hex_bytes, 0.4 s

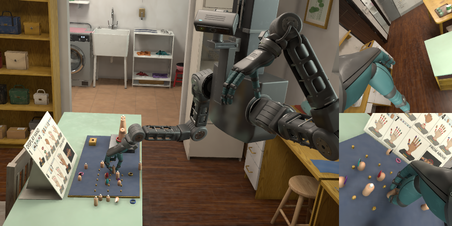R -220 937 1635, -2 100 0, -100 -2 -8, 14, tips 15 32 124, 24 60 125, 6 62 126, -10 40 66. L 226 308 985, 0 100 0, 90 0 45, 96, tips 15 12 123, 21 -106 124, 4 -106 125, -13 -107 122. Base. Camera 980, 2 35 94, 100 -7 0

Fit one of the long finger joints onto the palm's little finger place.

8008007E7800800800FFF80C84C7EB7F37D47ED8007D37E78007FC7C3800800800800800800000800800800800800800800800800800800800800800800
